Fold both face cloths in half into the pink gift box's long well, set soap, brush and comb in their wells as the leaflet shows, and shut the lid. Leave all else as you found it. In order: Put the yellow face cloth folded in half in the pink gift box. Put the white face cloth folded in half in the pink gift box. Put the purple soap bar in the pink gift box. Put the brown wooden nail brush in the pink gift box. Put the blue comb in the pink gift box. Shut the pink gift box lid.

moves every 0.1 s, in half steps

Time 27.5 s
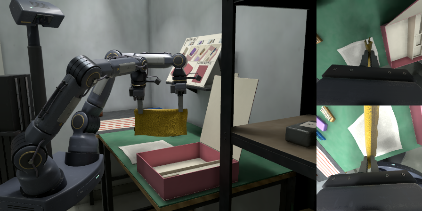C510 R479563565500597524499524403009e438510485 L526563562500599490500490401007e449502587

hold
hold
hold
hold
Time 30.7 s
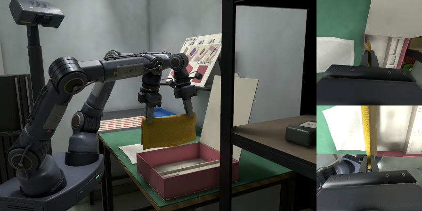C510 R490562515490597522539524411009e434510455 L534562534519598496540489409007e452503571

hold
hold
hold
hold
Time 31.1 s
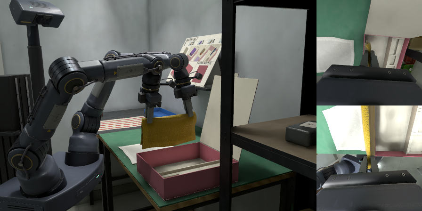C510 R490562515490597522539524411009e434510455 L534562534519598496540489409007e452503571

hold
hold
hold
hold
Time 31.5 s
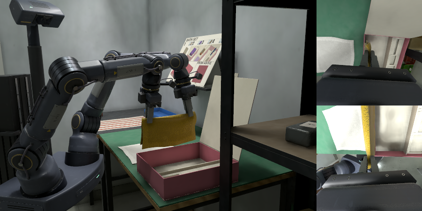C510 R490562515490597522539524411009e434510455 L534562534519598496540489409007e452503571

hold
hold
hold
hold
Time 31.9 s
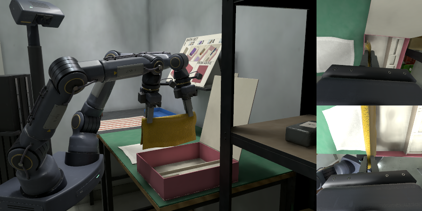C510 R490562515490597522539524411009e434510455 L534562534519598496540489409007e452503571

hold
hold
hold
hold
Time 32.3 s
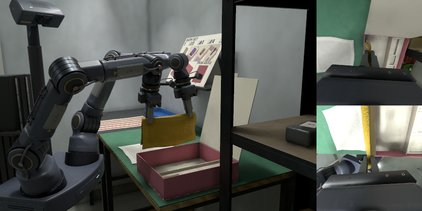C510 R490562515490597522539524411009e434510455 L534562534519598496540489409007e452503571

hold
hold
hold
hold
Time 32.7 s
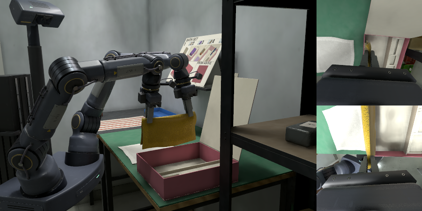C510 R490562515490597522539524411009e434510455 L534562534519598496540489409007e452503571

hold
hold
hold
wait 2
R498500500
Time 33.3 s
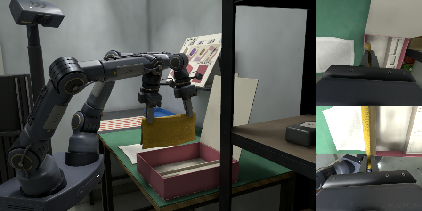C510 R490562515490597522539524411009e434510455 L534562534519598496540489409007e452503571

R497500505500498500500 L499500506 B500498499
R497498513 L499500513500498500500 B501496498
R498498517 L496498519 B502494497
R499498523 L498498525 B503491496
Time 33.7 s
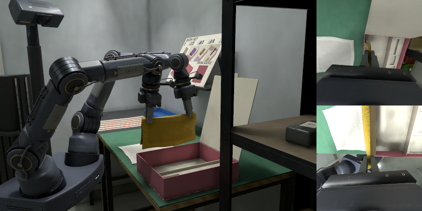C510 R490562515490597522539524411009e435511454 L534562534519598496541489409007e452503570

R499498529500498500500 L497498531502498500500 B503489496
R497498530 L496498534 B503488495
R496500536500496500500 L497498540500498500500 B503487494
R497498538 L496498544500496500500 B504486494
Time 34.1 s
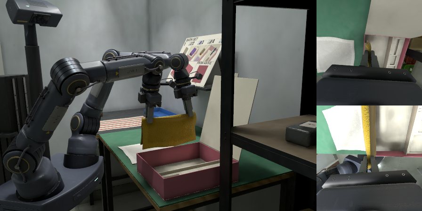C510 R490562515490597522540524411009e436511452 L534562534519598497540489409007e451502568

R497498538 L496498542 B504485494
R499498537502498500500 L498498542500498498500 B504485494
R498498535 L497498540500498500500 B504486494
R496500534500496500500 L497498538500498500500 B504487494
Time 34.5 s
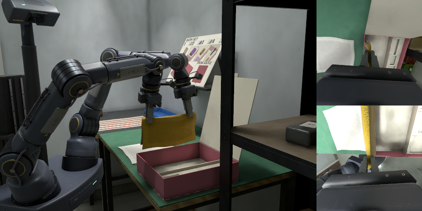C510 R490562515490597522539524411009e438512450 L534562534519598497540489409007e449501564

R497500530 L497500531500498500500 B503489495
R496498526 L496498528 B502491496
R496498519 L497496521500498498500 B502493497
R497498513 L497498515 B502495497
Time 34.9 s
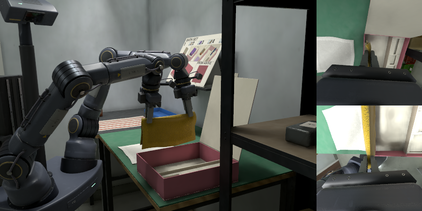C510 R490562515490597522539524411009e439513449 L534562534519598496540489409007e448500562

R499500506500498500500 L500500508 B501497498
hold
hold
hold
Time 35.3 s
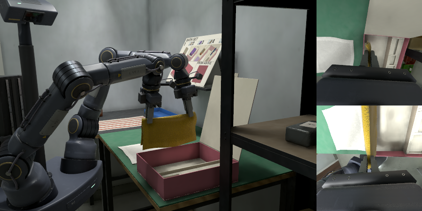C510 R490562515490597522539524411009e439513449 L534562534519598496540489409007e448500561

hold
hold
hold
hold
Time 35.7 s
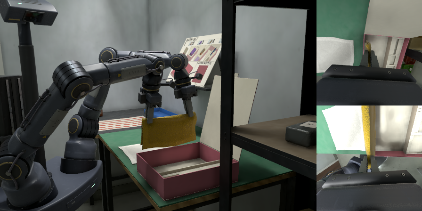C510 R490562515490597522539524411009e439513449 L534562534519598496540489409007e448500561

hold
hold
hold
hold
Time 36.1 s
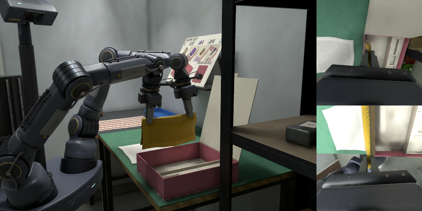C510 R490562515490597522539524411009e439513449 L534562534519598496540489409007e448500561

hold
hold
hold
hold
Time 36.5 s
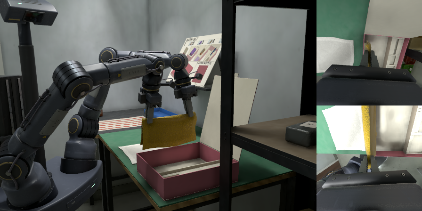C510 R490562515490597522539524411009e439513449 L534562534519598496540489409007e448500561

hold
hold
hold
hold
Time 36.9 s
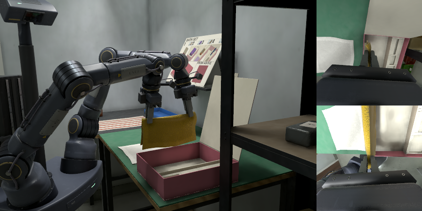C510 R490562515490597522539524411009e439513449 L534562534519598496540489409007e448500561

hold
hold
hold
hold
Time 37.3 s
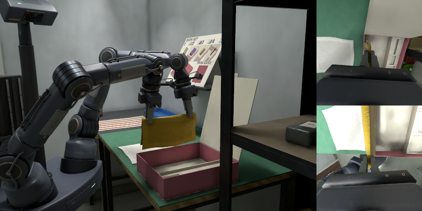C510 R490562515490597522539524411009e439513449 L534562534519598496540489409007e448500561

hold
hold
hold
hold
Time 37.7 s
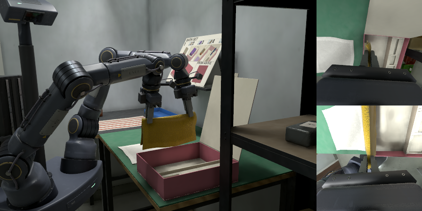C510 R490562515490597522539524411009e439513449 L534562534519598496540489409007e448500561

R498502499 L498502500
R498526500 L498526500
R498552500 L498550500
R498564499 L500564500
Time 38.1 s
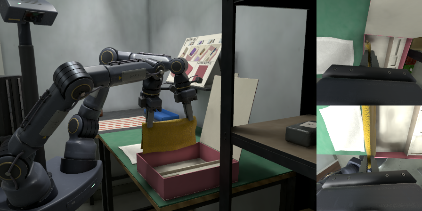C510 R490568515490597522540524411009e440514448 L534568534519598497540489409007e449500561

R498568499 L500568498
R500568492 L502568491
R506566482 L507564484500498500500
R513554466 L513554466
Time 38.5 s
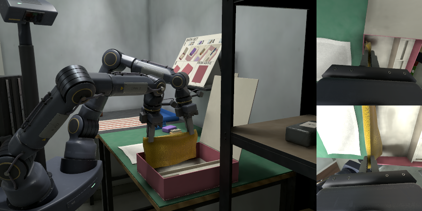C510 R491583513490597522540524411009e442517445 L535583532518598497541489409007e453502559

R519544450 L520544452
R521536442 L523536441
R521534442 L524534443
R524538443 L524536445
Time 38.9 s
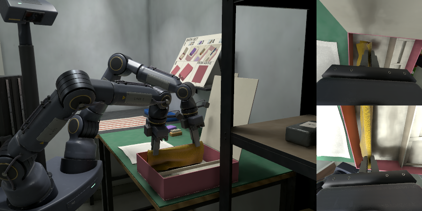C510 R496592502490597522540524411009e443520439 L540592521518598497541489409007e461507551

R522542445e511526469 L523542447
R521546448 L521546448
R518546455 L520546452
R516544461 L516542461
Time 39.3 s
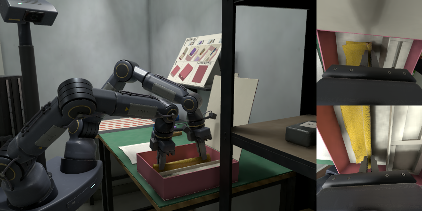C510 R501602491490597522540524411009e446525433 L545602510518598497541490409007e468514542

R511538469 L512536471
R504520483 L506520482
R499506494 L501506494
hold
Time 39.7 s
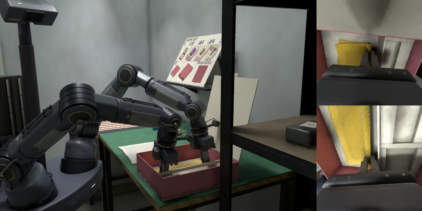C510 R503607486490597522540524411009e447528431 L547608505518598497541489409007e471518539

L499498502
R499498502500500500525 L499498502500500500527
R494494510 L495494512
R490492517 L492492518
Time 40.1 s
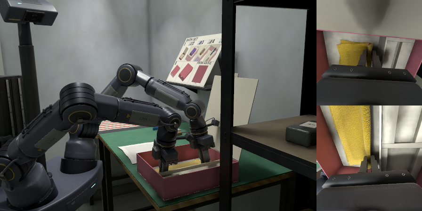C510 R503607488490597522539524411009e447527432 L546607507518598497541489409023e471517540

R491494514 L493494514
hold
hold
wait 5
R499498502
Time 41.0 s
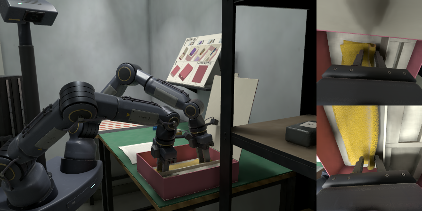C510 R502607489490597522539524411034e447527433 L546607508518598497541489409034e470516541

hold
hold
hold
R496468501 L497466503
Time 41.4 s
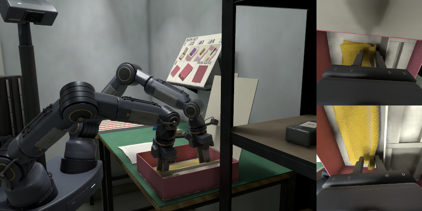C510 R502606489490597522539524411034e447527433 L546606508518598497541490409034e470516541

R495436505 L496436507
R490416517500500498500 L490416517
R485416530498500499506 L482416529500500502506
R472436556495500497500 L471434552501502504500
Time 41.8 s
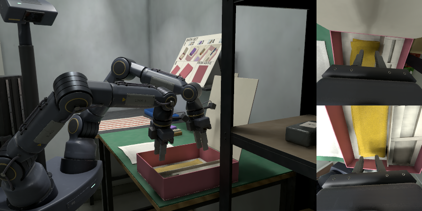C510 R500589494491597521540523411034e443521436 L543589513518598497541490409034e464510545

R462460575493502497511 L462458575501502506511
R455480587491502498500e501484547 L457480586502502508500
R455488587491502496511e504490551 L457490586502502508515
R455496587493502496500 L457496586501502506500
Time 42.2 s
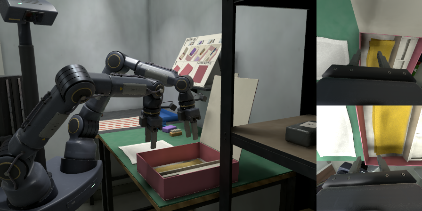C510 R490585513494599515539516409048e441516446 L534585531513599497540493408049e457504557

R455502589493502496500 L455500587501502506500
R454506591493502497500 L455506587502502508500
R455512589493502497503 L455512587502502508503
R457518586493502496500 L455518587501502506500
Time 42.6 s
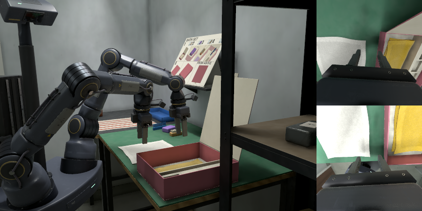C510 R481587533496600509538510408051e442515460 L525587551508600498538495408052e449501567

R455522587493500496500 L454522585503502505500
R454528585493500496500 L456526582504502507500
R457532580493502496500 L459530580502502508500
R459536578493502497500 L460534575501502506500
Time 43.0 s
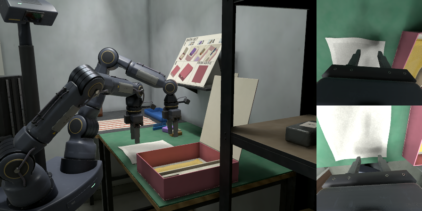C510 R472593551499600503537503407051e441517477 L516593569503600499537498407052e444500573

R462540573495502497500 L463540570501502506500
R472548554495500497500 L472548554
R481552533498500499500 L481552533
R489550515 L487550515502500501500
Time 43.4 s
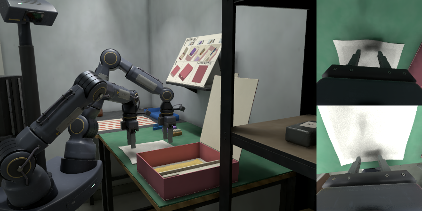C510 R466605562500600500537500407051e441523491 L510605579501600499536499407052e445501576

R493542506e512520509 L495542505
R498524500 L498522500
L498506499
hold
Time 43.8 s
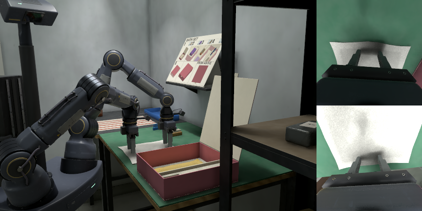C510 R466609562500600500537500407051e442525492 L510609580500600500536500407052e448502575

hold
R498498499
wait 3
R498504499 L498504500
R499516496 L498516500500498500500
R499522496500498500500 L498520500
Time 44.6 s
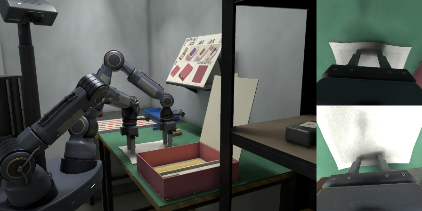C510 R466611562500600500537500407051e443526492 L510611580500600500537500407052e449503575

R500514498 L498512500
R498506499500500500490 L498504500500500500490
R498506499500500500490 L498504500500500500490
R498506499498500500490 L498504500500500500490
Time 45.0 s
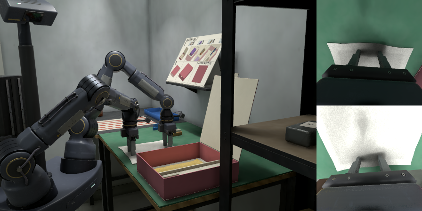C510 R466612562500600500537500407051e443526492 L510612580500600500537500407051e450503575

L498504499500500500490
R498504499500500500490 L500502498500500500490
R497504497500500500490 L500502498500500500490
R497506497500500500490 L498502499500500500492
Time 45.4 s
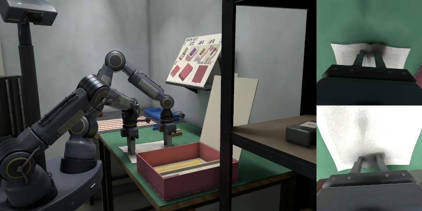C510 R466612562500600500537500407042e443526492 L510612580500600500537500407032e450503575

R498504499500498500490
R498504499498500500490
R498506499498500500493
L498504499
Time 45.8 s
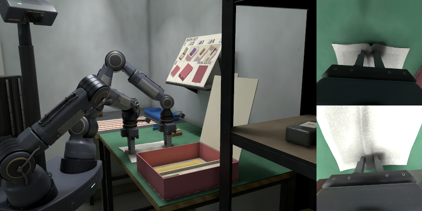C510 R466612562500600500537500407027e443527493 L510612580500600500537500407027e450503575

R497504497500500500500
R497504497500500500490 L498502499500500500490
R497506497500500500490 L498502499500500500490
R498504499500500500491 L498504499500500500490
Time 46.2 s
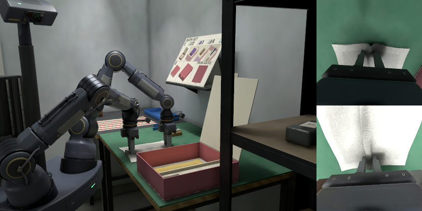C510 R466612562500600500537500407018e443526492 L510612580500600500537500407027e450503575

R498504499500500500491
R498506499498500500494 L498502499500500500490
R498506499498500500494 L498502499500500500491
R496504499500500500494 L499504496500500500494
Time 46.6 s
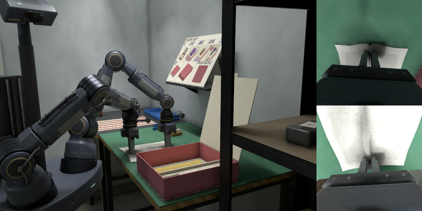C510 R466612562500600499537499407011e443527493 L510612580500600500538500407010e450503575

R498504499500500500494 L499504496500500500495
R497506497500500500494
L497502497
hold
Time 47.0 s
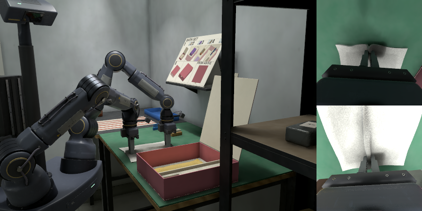C510 R466612562501600500537500407011e443526492 L510612580500600500538500407006e450503575

hold
L499502496
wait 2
L499502496500500500490
R496500499 L499498496
R496474499502500501500 L499472496498500499500
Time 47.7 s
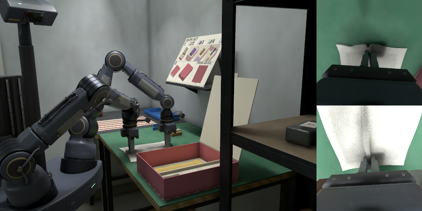C510 R466611562500600500537500407010e443526492 L510611580500600500538500407005e450503575

R496442499507500503500 L499440496495500497500
R496414501509500504500 L497414497495500497500
R496400501510500506500 L499398496
R499400496510500506500 L503398493496500499500
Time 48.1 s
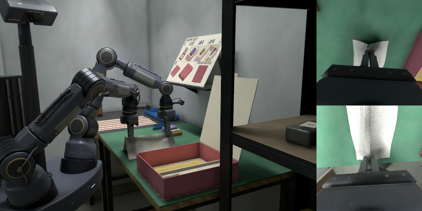C510 R466593562497600507537507407010e440521487 L510593579501600497538497407004e440500577

R503398487511500504500 L505398486496500499500
R510404473509498504500 L512404471495500497500
R520416456507498504500 L520414454495500497500
R529430440507498504500e505486443 L529430440
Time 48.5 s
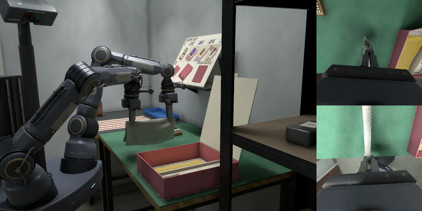C510 R470573555494599514538515409010e438515479 L514573572503600494538493408004e435498578

R534440426507498503500 L534442428498498499500
R538452417505498503500 L539450421498498499500
R538458415505498503500 L539456421496498499500
R540464417505498503500 L538464419
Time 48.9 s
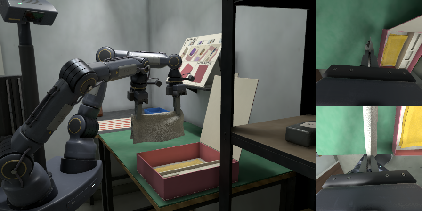C510 R479563538492598518539520410008e438512465 L523563556503600492539491408004e442499573

R541470412 L540470417498498499500
R539488413502498501500 L540488417498498499500
R539502415504498501500 L538502419498498499500
R531512431504498501500 L532512435497498497500
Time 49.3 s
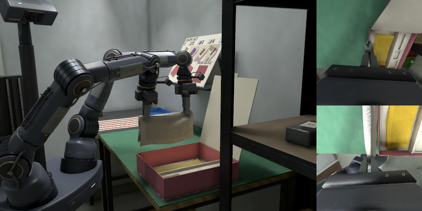C510 R488561519490597521540523411008e438512453 L532561538503600491540490409004e452502564

R521514450502500501500 L522512454
R509510475 L509506477
L502502491
hold
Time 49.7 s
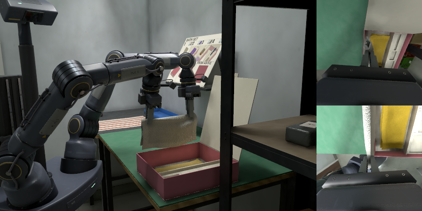C510 R490563515490597522540524411008e439513449 L534563533504599490540489409004e456504560

hold
hold
hold
L498498500
